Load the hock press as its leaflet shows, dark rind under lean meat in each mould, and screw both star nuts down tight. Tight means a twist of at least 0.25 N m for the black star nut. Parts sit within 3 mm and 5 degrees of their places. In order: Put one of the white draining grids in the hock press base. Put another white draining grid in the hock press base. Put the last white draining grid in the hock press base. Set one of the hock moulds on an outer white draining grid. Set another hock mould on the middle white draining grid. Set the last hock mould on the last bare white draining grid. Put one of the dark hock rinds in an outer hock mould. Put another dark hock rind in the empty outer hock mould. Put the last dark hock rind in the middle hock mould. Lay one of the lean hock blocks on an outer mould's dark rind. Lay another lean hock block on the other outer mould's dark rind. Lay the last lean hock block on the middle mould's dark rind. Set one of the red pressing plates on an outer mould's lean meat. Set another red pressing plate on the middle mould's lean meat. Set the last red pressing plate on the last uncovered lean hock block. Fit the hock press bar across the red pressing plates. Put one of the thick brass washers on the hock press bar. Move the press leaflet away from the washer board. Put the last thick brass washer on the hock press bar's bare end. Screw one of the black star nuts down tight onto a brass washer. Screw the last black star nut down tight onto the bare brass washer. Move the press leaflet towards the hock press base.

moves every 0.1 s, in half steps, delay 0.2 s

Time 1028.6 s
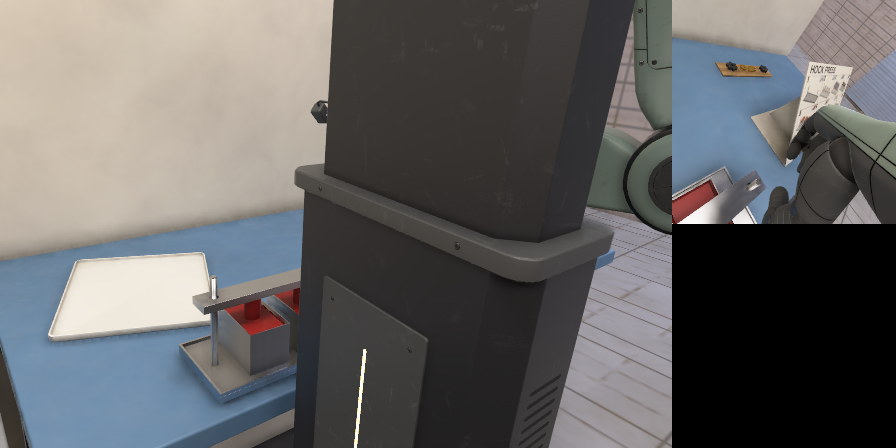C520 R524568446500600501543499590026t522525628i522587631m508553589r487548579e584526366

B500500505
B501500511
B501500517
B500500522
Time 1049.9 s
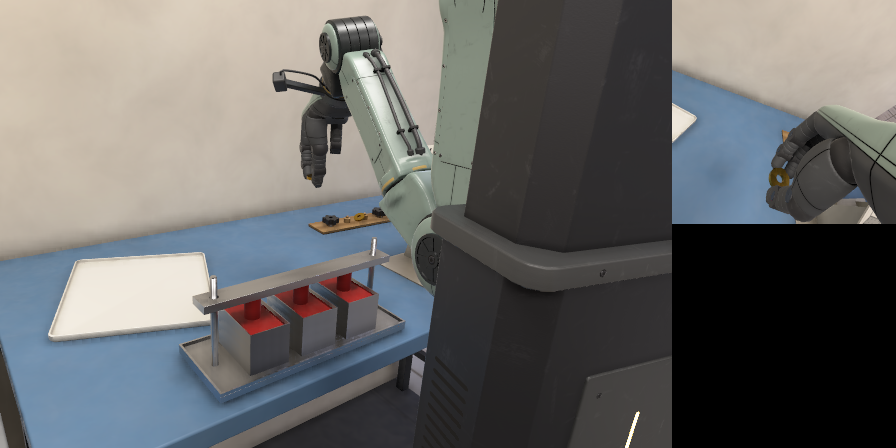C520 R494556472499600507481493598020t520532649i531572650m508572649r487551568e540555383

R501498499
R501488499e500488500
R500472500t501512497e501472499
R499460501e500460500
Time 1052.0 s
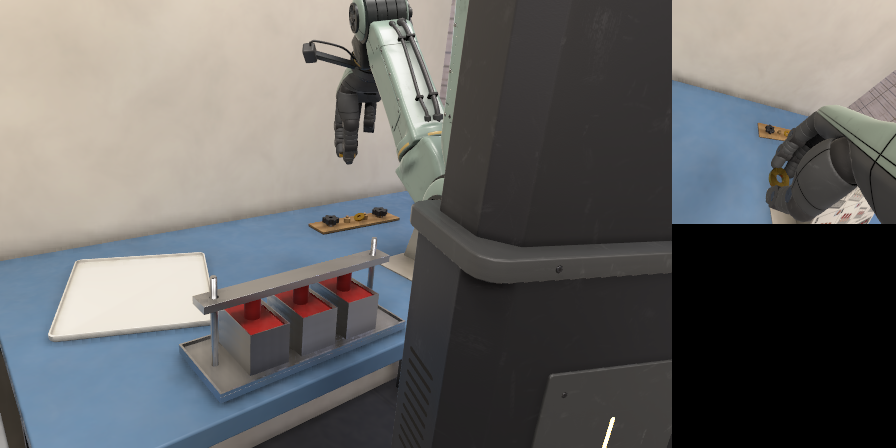C520 R513547480500600506499494600021t520532649i531573650m508572650r487551568e542545384

B500500438
B500500436
B500500435
B500500435
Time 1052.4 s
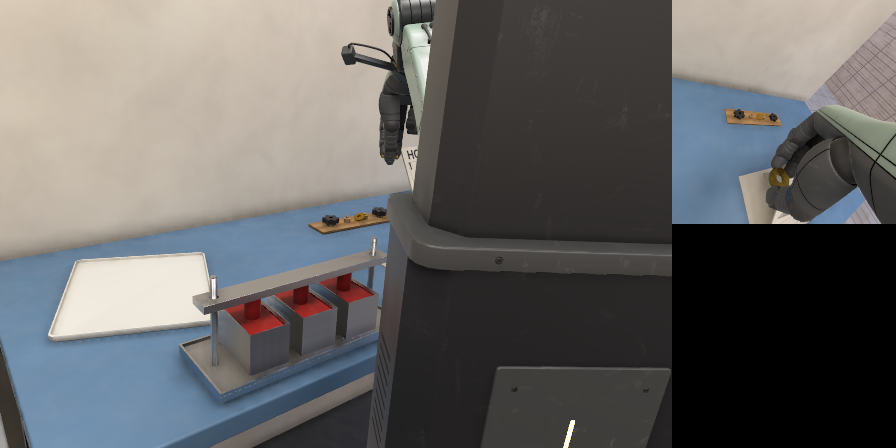C520 R534547484501600506517494598021t520532649i531573650m508572650r487551568e545545384

B500500436
B500500439
B500500443
B500500447
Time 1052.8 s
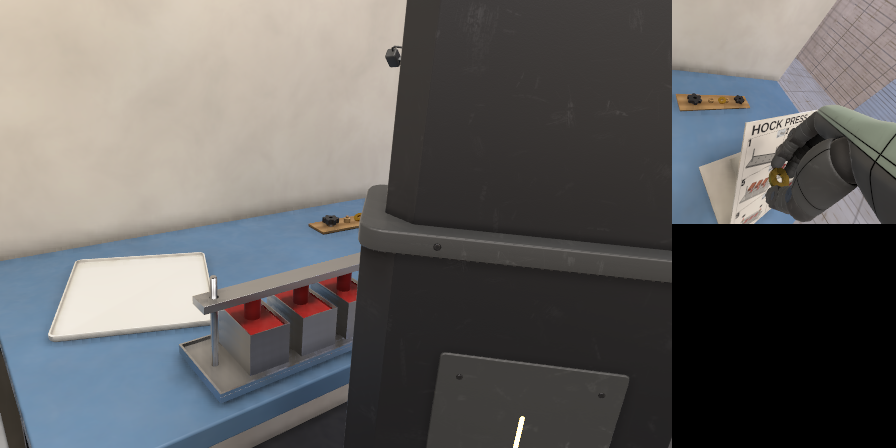C520 R556547483503600506536494593021t520532649i531573650m508572650r487551568e547545383

B500500452
B500500459
B500500466
B500500473
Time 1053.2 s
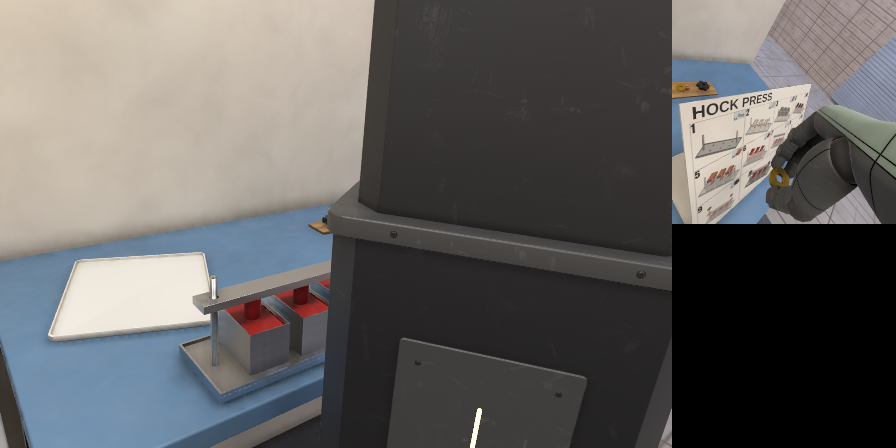C520 R573547480503600505550494586021t520532649i531573650m508572650r487551568e549545383

B500500481
B500500489
R498500502
hold
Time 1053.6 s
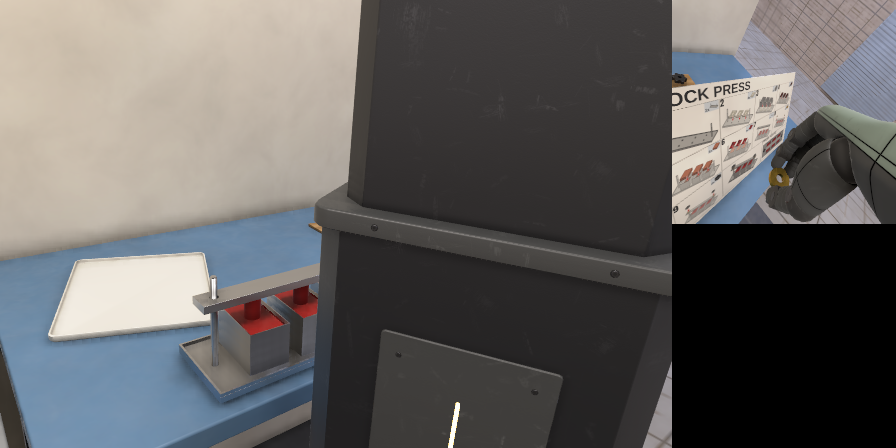C520 R580547478504600505555494583021t520532649i531573650m508572650r487551568e550545382

hold
hold
R484502506
R466506516500498500500
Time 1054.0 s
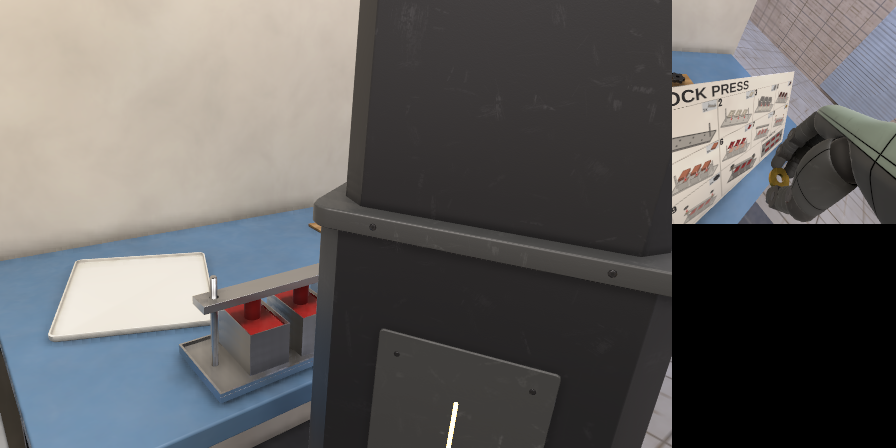C520 R580547478504600505555494583021t520532649i531573650m508572650r487551568e550545382

R446508523500496500500i499492497m500496498
R432510527500494500500t502514497i499491497m500495498
R418514529500494500500t502515497m499494498
R408514529500494502500t502516496i498491497
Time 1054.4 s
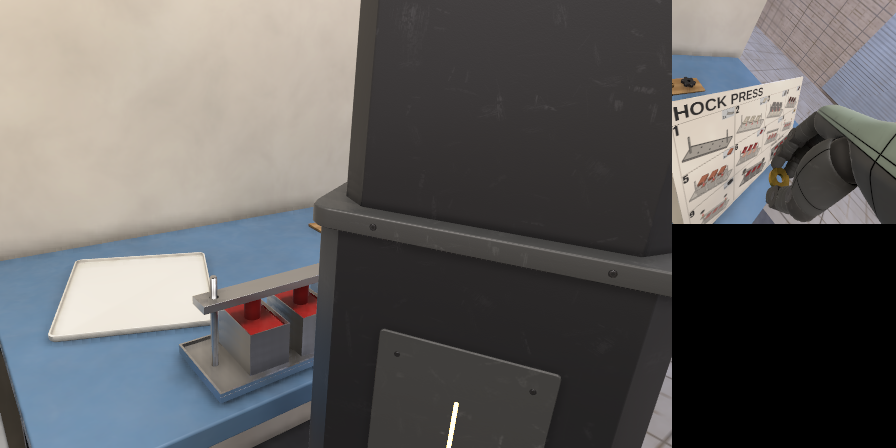C520 R569548483504600505553494584021t520532649i531572650m508572649r487551568e551545384

R402516521500492502500
R402518509500492502500m500495498
R404520487500492502500
R409522463500490502500
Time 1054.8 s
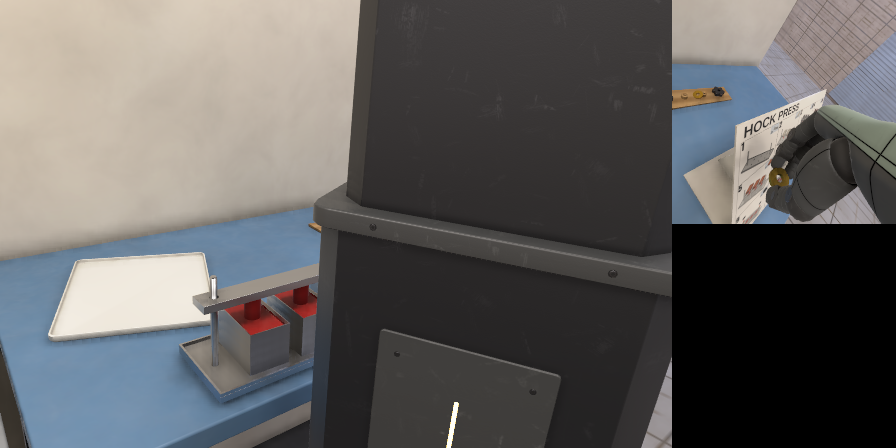C520 R547552487504600505549494587020t520533649i531572650m508571650r487551568e552545387

R423522439500490502500
R439520421500490502500
R455522411500492502500
R465524409500494504500
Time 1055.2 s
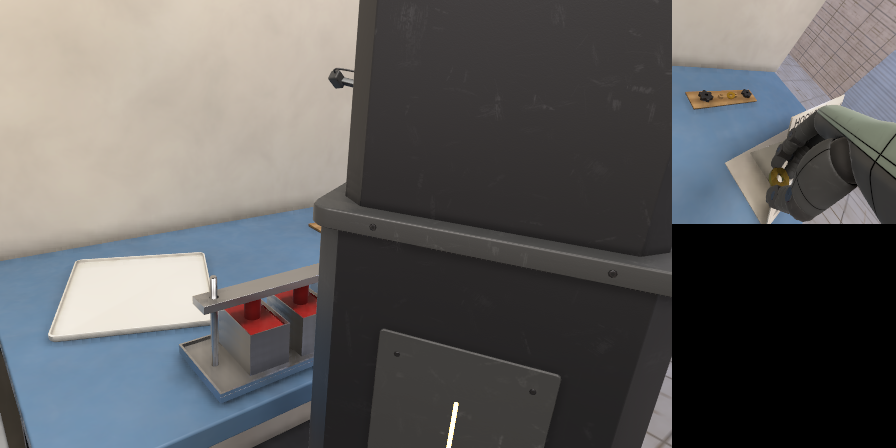C520 R530557475504600506543493590020t520533649i531573650m508571649r487551568e558544379

R473528412498494504500
R479530420496494502500
R485534434498494502500
R489540450
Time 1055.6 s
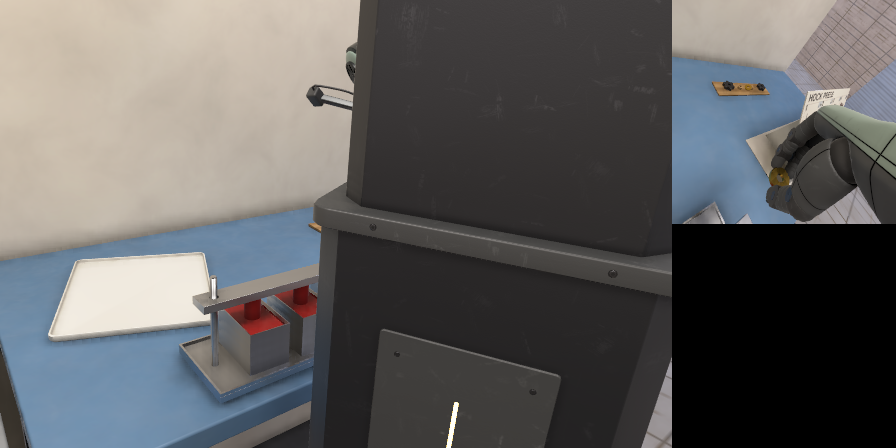C520 R523563456503600507539492592020t520533649i531573650m508571649r487551568e573541370

R494540470
R498534488
R500520496
hold
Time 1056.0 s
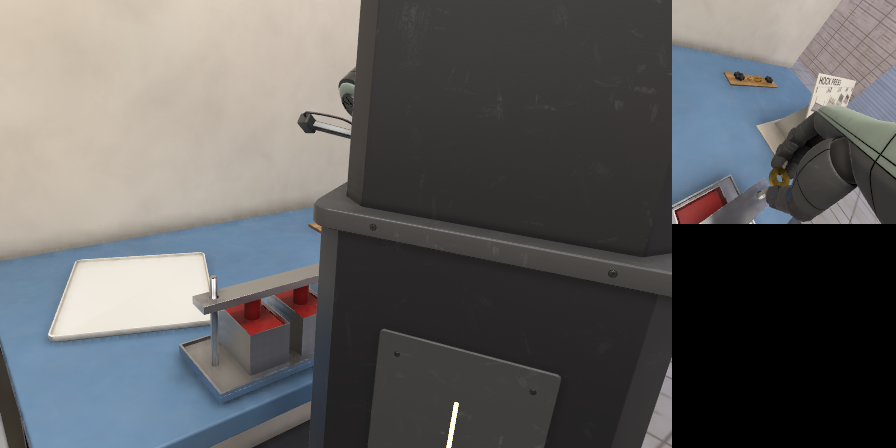C520 R521571449503600507537493592020t520533649i531573650m508571649r487551568e582539369

R502500500
R502500500t501512498i498491498m500497499
Rt501511498
hold
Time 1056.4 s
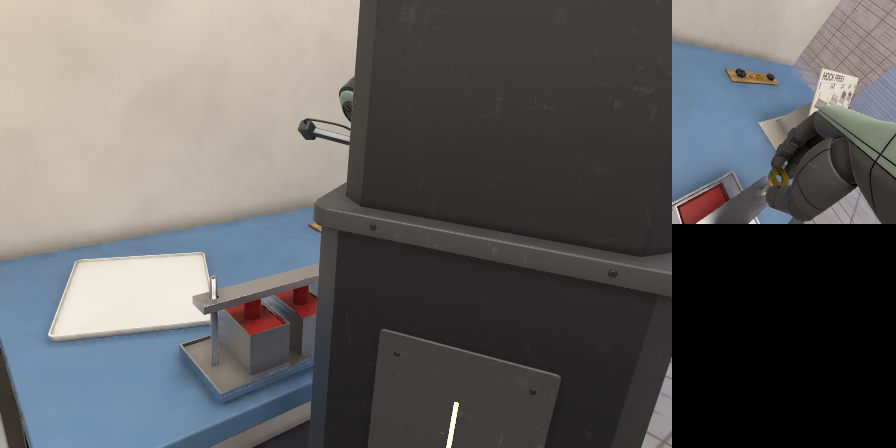C520 R522572449502600506537493593020t520533649i531573650m508572650r487551568e582538369

Ri499492497
hold
hold
R500504496
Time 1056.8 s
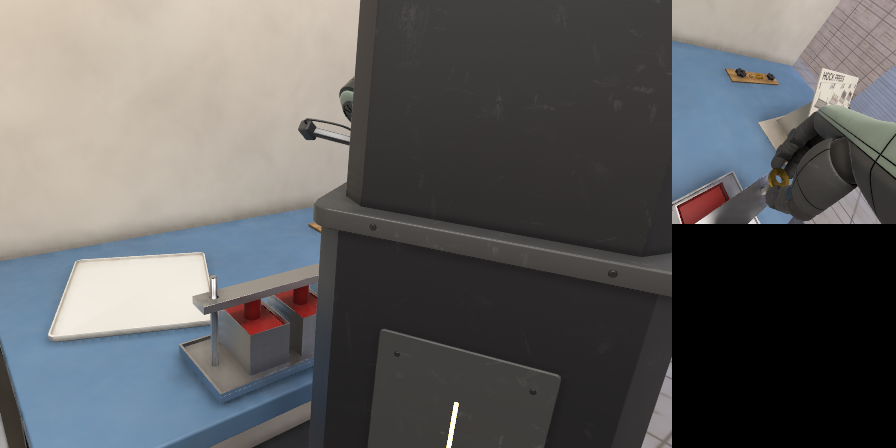C520 R521572449502600506537493593021t520532649i531572650m508572650r487551568e582538369

R500508494
R500508496
R502506500
R500504502
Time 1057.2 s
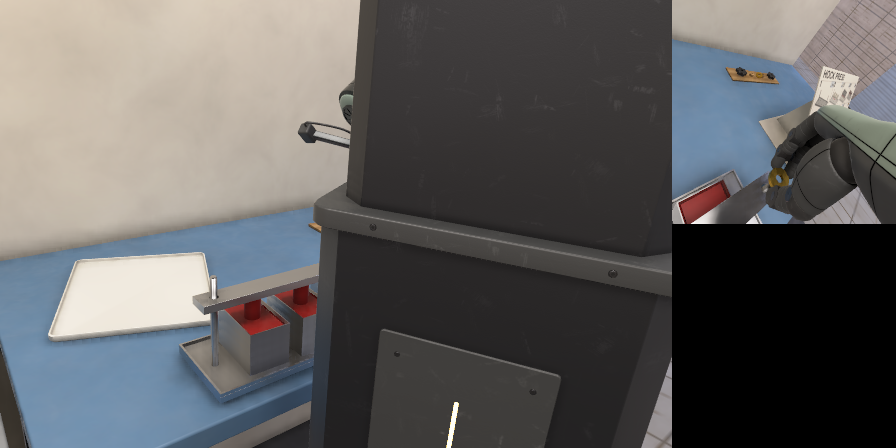C520 R522573448502600506537493592021t520532649i531572650m508572650r487551568e583538369

R496504500
hold
R500502498
R502502498
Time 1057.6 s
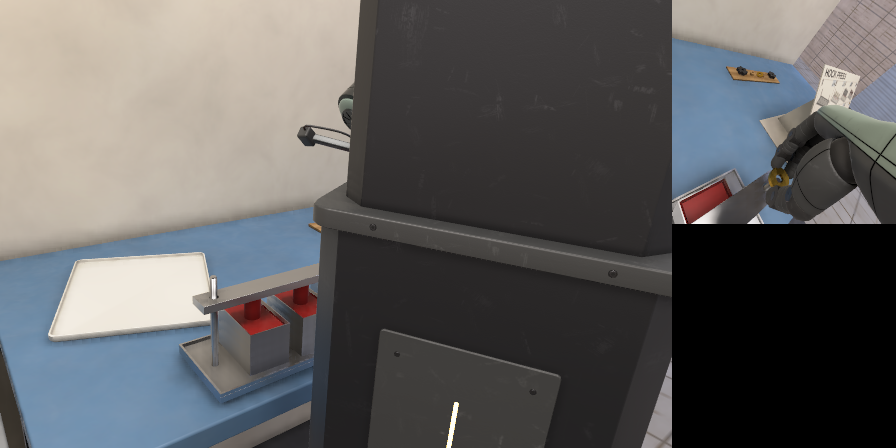C520 R521574448502600506537493593021t519532649i531572650m508572650r487551568e583538369

R504500498
R502500500
R500502504
hold
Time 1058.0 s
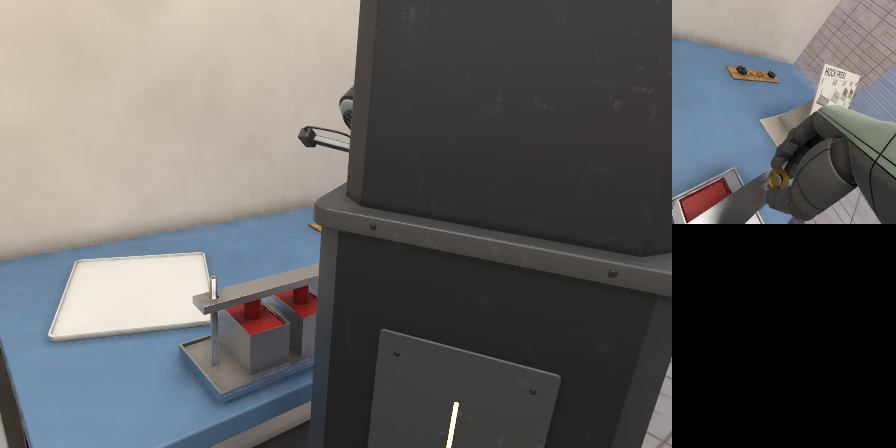C520 R522574448502600506537493593021t519532649i531572650m508572650r487551568e583538369

R498502500
Rt502514497
R500502500
hold
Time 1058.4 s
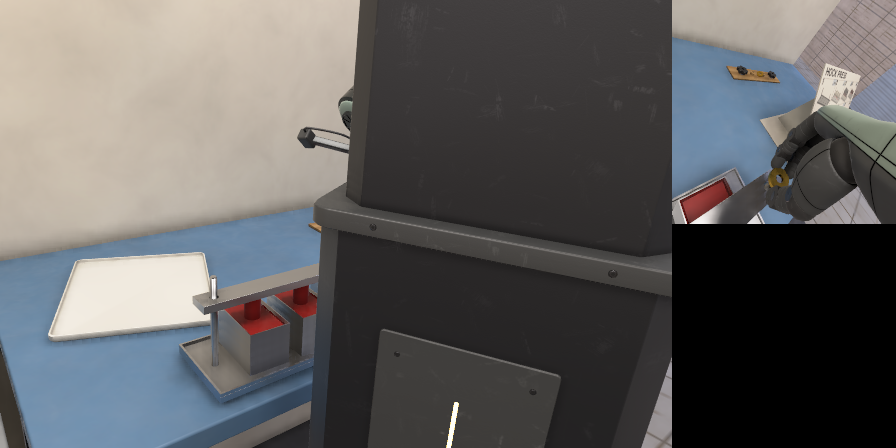C520 R521575448502600506537493593021t519532649i531572650m508571650r487551568e583538369

hold
R500512500498500498500
R500524500
R500524500
R502520498
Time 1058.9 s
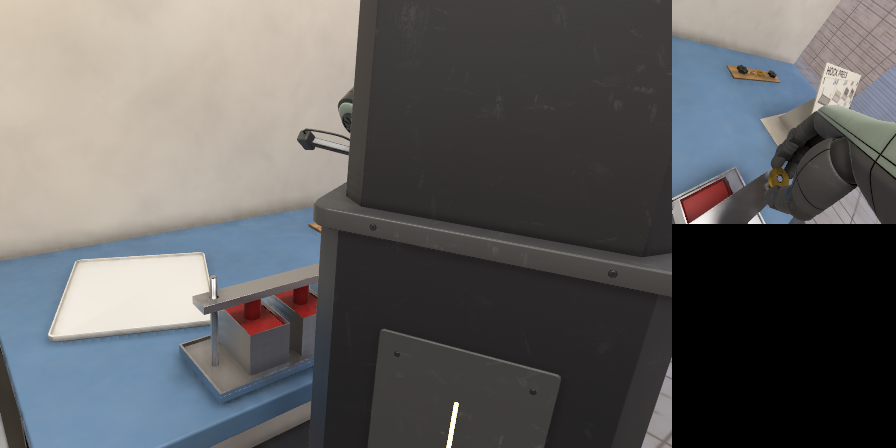C520 R521577448503600505537494593021t520532649i531572650m508572650r487551568e583538369

R500510500
R500508500t503515496i498491497m500496498
Rt502516496i498490497m500495498
Rt503516496
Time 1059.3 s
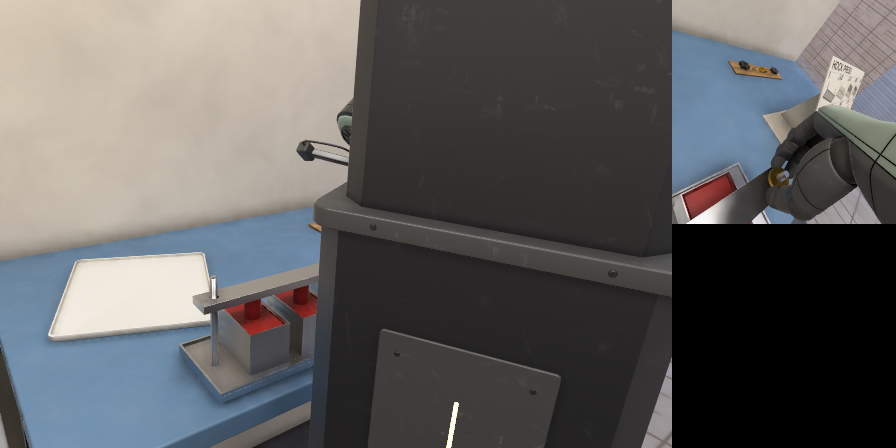C520 R521579448503600505537494593020t519533649i531572650m508572650r487551568e583538368

Rt502512497i498492497m500496498
R502504500t501504499i499497499m500499499
R502498500t500499500i500501500m500501500
R500478500
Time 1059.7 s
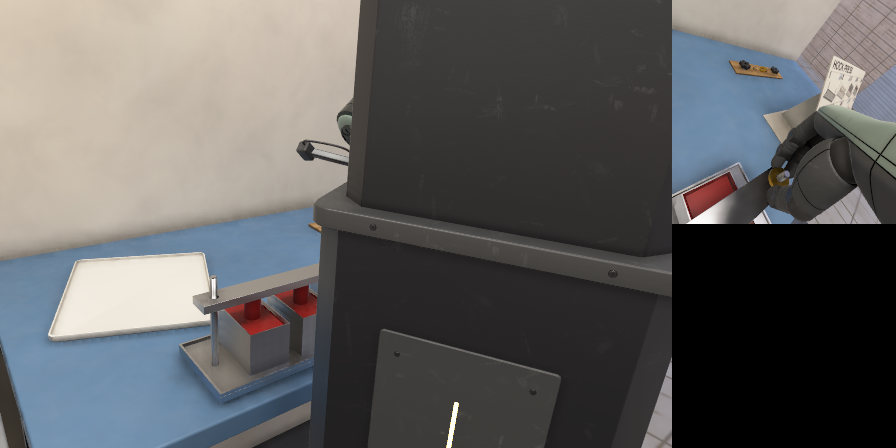C520 R521579448503600505537495593020t519533649i531573650m508572650r487551568e583538368

R498458500t500499500i500501500m500501500
R500448500m500501500
R500452500t500497500i500503500m500503500
R500470500t500494500i500508500m500508500r500499503
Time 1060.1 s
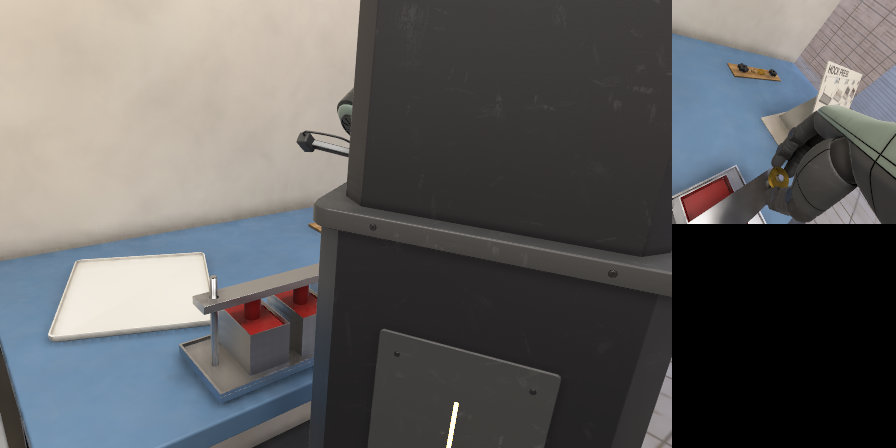C520 R521573448503600505537494593024t519530649i531575650m508574650r487551568e582538369

Ri500509500m500510500r500498507
Rt500498500r500497508
Rt500502500r500498508
R500498502t500505500i500497500m500497500r500499506
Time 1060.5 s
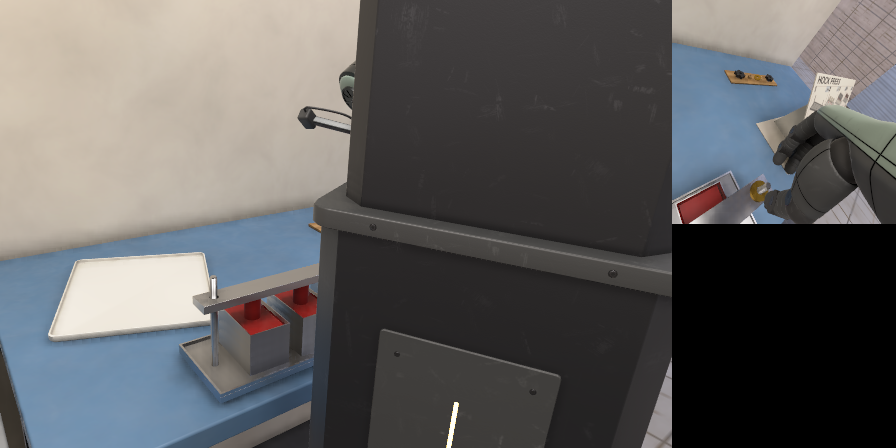C520 R521568448503600505537494593038t519525649i531583650m508582650r487550572e581539370

R500482504t500506499i499496499m500498499
R498466508500498500500t501513497i499493498m500494498r500501499
R496452522498494498500t500501500i500499500m499500500r500501500
R495444540496490496500t500506499i500497500m500497500r500500499
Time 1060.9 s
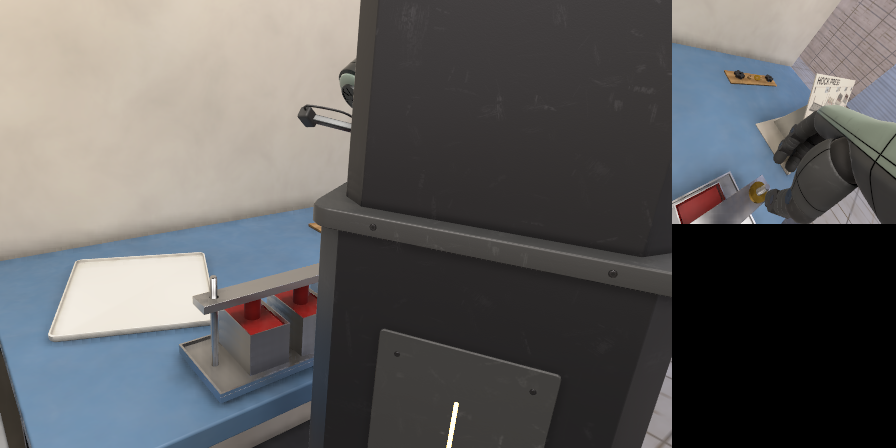C520 R521565448503600505537494593031t519531648i531580650m508582649r487548579e579540371

R491446562496486496500t501510498i499494499m500495499r500500497
R489454580494482494500t500497501i500502500m500501501r500500501
R491462594494478492500m500503501r500500502
R493470600496476492500t499491502
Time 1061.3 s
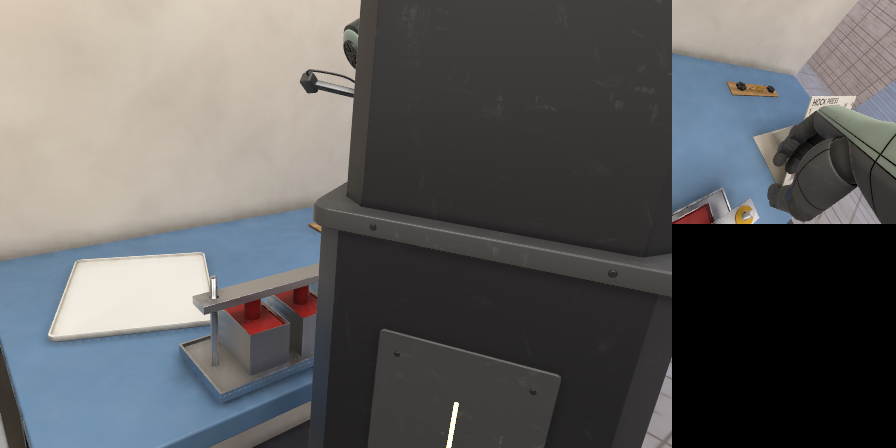C520 R520554459505600502528496596016t520541647i530575649m508577648r487549577e562544378

R499476600496474492500
R502480600496474492500
R508482600496474490500
R517482598496472490500
